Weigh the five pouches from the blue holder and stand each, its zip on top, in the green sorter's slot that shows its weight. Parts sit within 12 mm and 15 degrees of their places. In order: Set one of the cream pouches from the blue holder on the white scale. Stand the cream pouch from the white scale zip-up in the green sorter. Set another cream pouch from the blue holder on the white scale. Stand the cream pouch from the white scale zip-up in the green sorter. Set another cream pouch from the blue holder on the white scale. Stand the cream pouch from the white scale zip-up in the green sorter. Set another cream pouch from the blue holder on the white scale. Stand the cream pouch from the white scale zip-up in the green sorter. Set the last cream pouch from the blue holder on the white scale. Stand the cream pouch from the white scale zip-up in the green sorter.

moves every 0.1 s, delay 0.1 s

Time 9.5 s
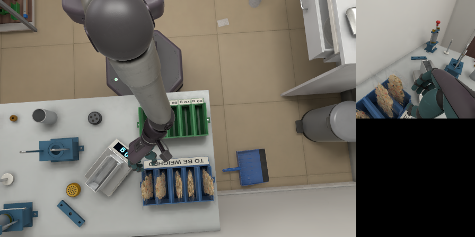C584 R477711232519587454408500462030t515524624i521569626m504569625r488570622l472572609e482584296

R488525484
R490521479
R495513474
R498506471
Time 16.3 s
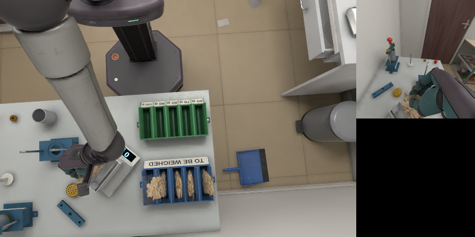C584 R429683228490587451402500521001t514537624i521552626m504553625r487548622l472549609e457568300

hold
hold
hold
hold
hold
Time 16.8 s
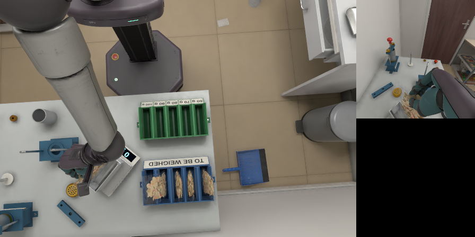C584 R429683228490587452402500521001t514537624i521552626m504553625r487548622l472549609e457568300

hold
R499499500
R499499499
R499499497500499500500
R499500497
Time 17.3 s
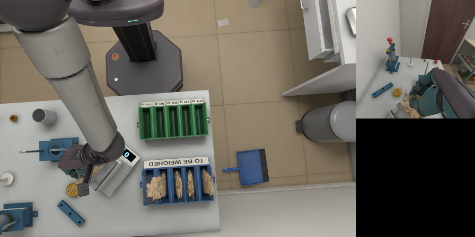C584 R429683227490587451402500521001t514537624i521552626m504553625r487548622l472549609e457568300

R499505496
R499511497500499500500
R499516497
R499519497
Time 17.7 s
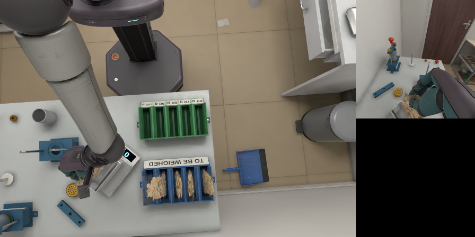C584 R429685226490587452402500520001t514537624i521552626m504553625r487548622l472549609e457570299

R498519497e506514489
R497518498
R497517498500499500500
R497516498
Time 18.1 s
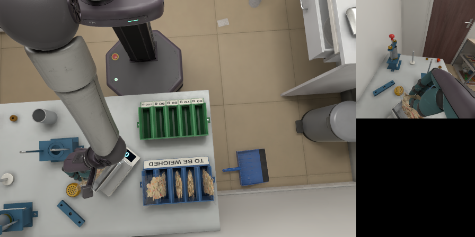C584 R429691225490587452402500519001t514537624i521552626m504553625r487548622l472549609e458574295

R497517498
R497519498
R498523499
R499527500
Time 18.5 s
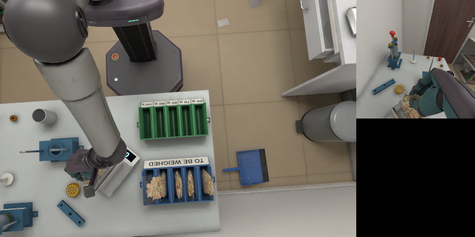C584 R428696224491587451402500518001t514537624i521552626m504553625r487548622l472549609e459578292

R500529501
R500528502
R500522503
R499515502t501505499
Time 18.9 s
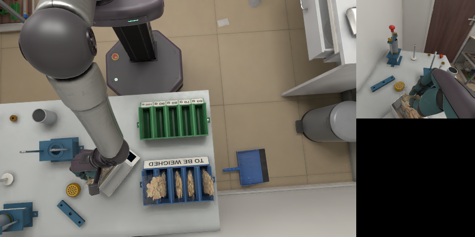C584 R428705224491587452402500518001t514537624i521552626m504553625r487548622l472549609e460585288

R498507503t501497501i500506501m500508502r499510502l497509503
R496503504t501480502i500523502m500523502r499525502l498522503
R496500504500501500500t501469500i500533500m500532500r498535501l499534500
R496499504500502500500t500472499i500524499m500523499r500527499l503530497
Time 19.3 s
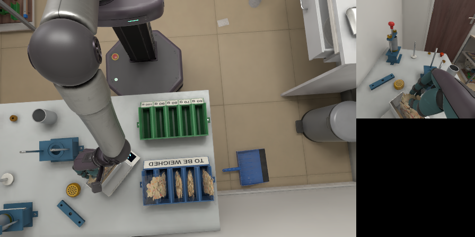C584 R428709224491587451402500518014t515532625i521560627m504562627r486558624l469559612e461588287

R496498504500503500500i500516498m500515499r502514498
R496497505501504499500r502509498l502509497
R496496505501505499500t500498500l501504499
R496496506501506499500
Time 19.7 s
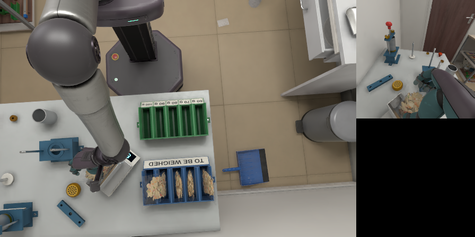C584 R427709225489587452402500520066t515505624i521586626m504587626r487585623l472588609e460587287

R497496505501506500500
R497496506502507500500
R497496506502507500500
R497496506501506499500
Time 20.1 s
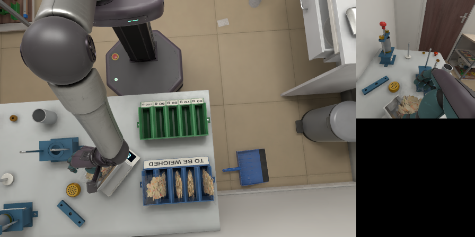C584 R426708227487588454404500527070t515504624i521589626m504589626r487590622l472591608e459587287

R496497505501505499500
R496498504
R497498503501502500500
hold
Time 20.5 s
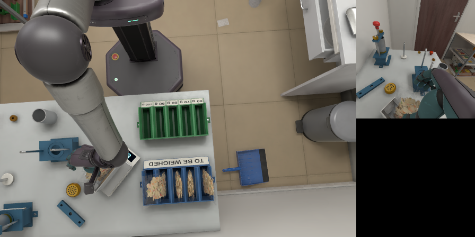C584 R425707228485588456406500533070t515504624i521589626m504589626r487590622l472591608e457586287

R499499501500501500500
hold
hold
R502500499t500506500i500495500m500494500r500495500l500495501
R505500498t500512500i500489500m500488500r500489500l500488501
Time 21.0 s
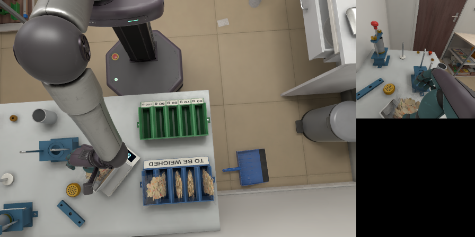C584 R424707228484589457406500534070t515504624i521589626m504589626r487590622l472591608e457586287

R507501496t500512500i500489500m500488500r500489500l500488500
R507502495t500511500i500489500m500487500r500488499l500490499
R507503495t500510500i500489500m500494500r500489499l500491500
R508504495t500509500i500494500m500494500r500494500l500495500
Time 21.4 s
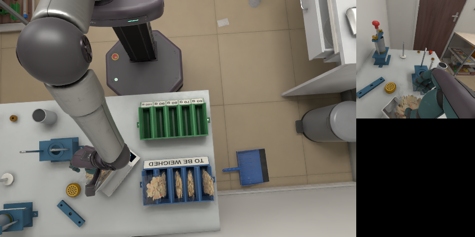C584 R426707227484589457406500534044t515517624i521576626m504575626r487577622l473577609e457587287

R508505495t500503500i500496500m500496500r500496500l500496500
R508506495t500499500i500498500m500498500
R508505495t500504499i500494499m500498499r500492500l500493500
R508504495t500502500i500499500r500499500l500499500
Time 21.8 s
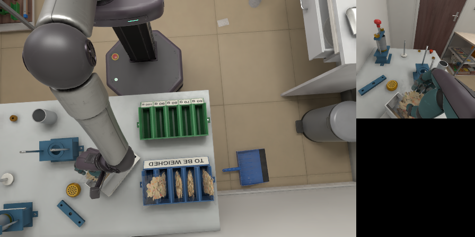C584 R429709225484589457406500534031t515523625i521569626m504569626r487570621l472571609e458589286

Ri500501500l500501500
hold
Rl500502500
Rt500505500i500494500m500496500r500495500l500495500
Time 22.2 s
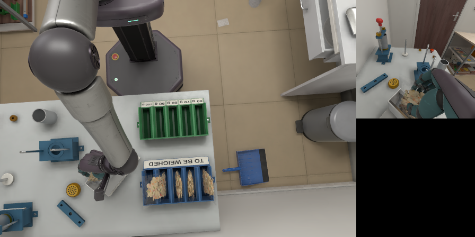C584 R431710224484589457406500534028t515525624i521568626m504568625r487568621l472570609e459591285

Ri500494500l500495500
Rt500505500i500494500m500496500r500495500l500495500
Rt500505500i500494500m500496500r500495500l500495500
Rt500505500i500494500m500496500r500495500l500495500
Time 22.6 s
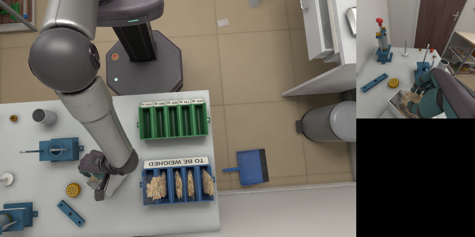C584 R431710224484589457406500534018t515530625i521563626m504564625r487564622l472565609e459591285

Rt500505500m500495501r500495500l500495500
Rt500504500m500495501
Rt500502499i500497499m500499500r500494500l500494500
Rt500507498i500493499m500499499r500493500l500494500
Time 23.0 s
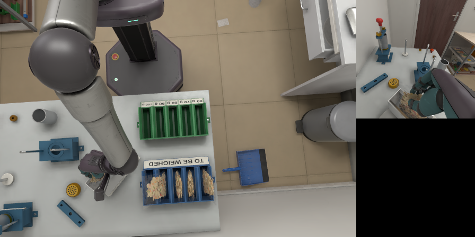C584 R431710224484589457406500534009t515534625i521558626m504560626r487558622l472560609e459591285

Rt500508498m500499499l501495500
Ri499495498
Ri499496498l500498500
Ri499496498m500499499r500498500
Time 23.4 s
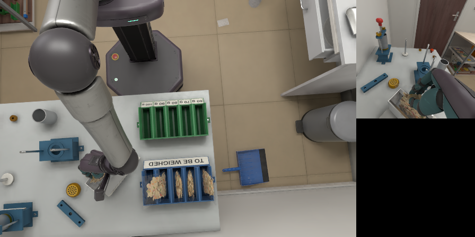C584 R431710224484589457406500534003t515538624i521554626m504557625r487552622l473553609e459591285

R500498501i500495499
R500496501m500499500
R499493501
R499489501t501506498
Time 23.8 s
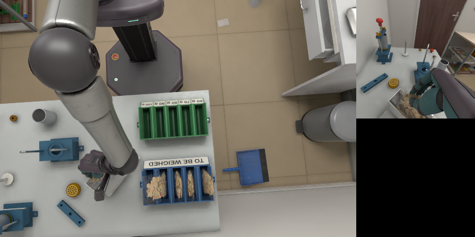C584 R431710224484589457406500534002t515538624i521554626m504557624r487550622l472552609e459591285

R499481500l500499500e501487506
R499472500
R500461500
R500453500
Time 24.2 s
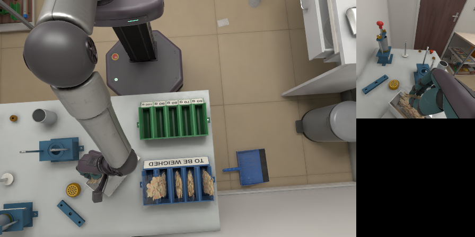C584 R431705224484589457406500534002t515538624i521553626m504557625r487550622l472551609e459587287

R500452500
R499457500
R499467500
R499477500
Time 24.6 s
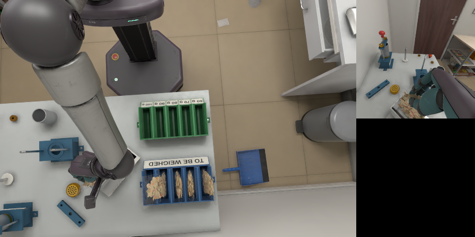C584 R431691223484589456406500534002t515538624i521553626m504557625r487550622l472551609e457578292

R500486501
hold
hold
hold
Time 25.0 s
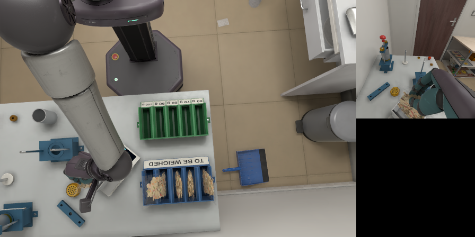C584 R431685223484589457406500534002t515538624i521553626m504557625r487550622l472551609e456574295

hold
hold
R502496503500499500500
R505492506500498500500
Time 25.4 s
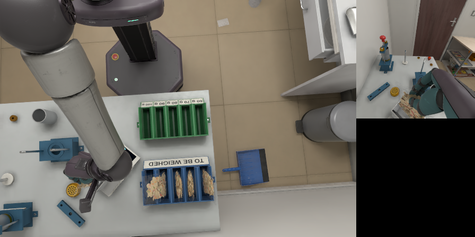C584 R431685223484589457406500534002t515538624i521553626m504557625r487550622l472551609e456574295

R512489511500495500500
R520487517500493500500
R529490524500490500500
R537492531500488500500
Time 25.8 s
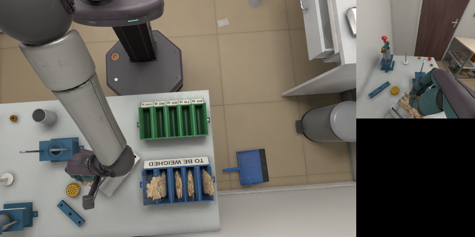C584 R434683226486589456405500530002t515538624i521553626m504557625r487550622l472551609e457571297

R545496537500485500500
R551498542500482500500e523481526
R555499546500481500500
R557499548500480500500
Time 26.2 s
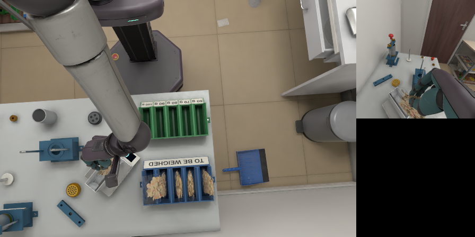C584 R448681236492589454401499516002t515538624i521553626m504557625r487550622l472551609e462564304

R558499548500480500500
R558499548500480499500
R558500548500480499500
R557500547500480499500
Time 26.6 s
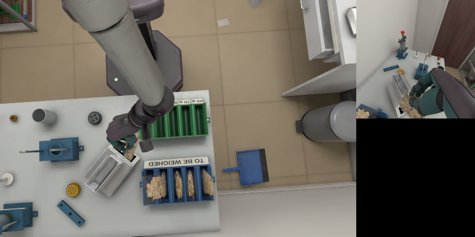C584 R464681249501588453400499497002t515538624i521553626m504557625r487550622l472551609e469560313

R554503546500481500500
R551507542500482500500
R544516537500484500500
R537525531500487500500
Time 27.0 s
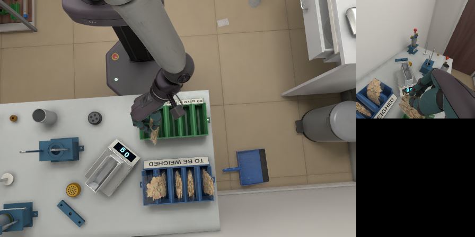C584 R485682265512588455404500473002t515538624i521553626m504557625r487550622l472551609e475558319

R528530525500490500500
R521530518501492500500
R512521512
hold
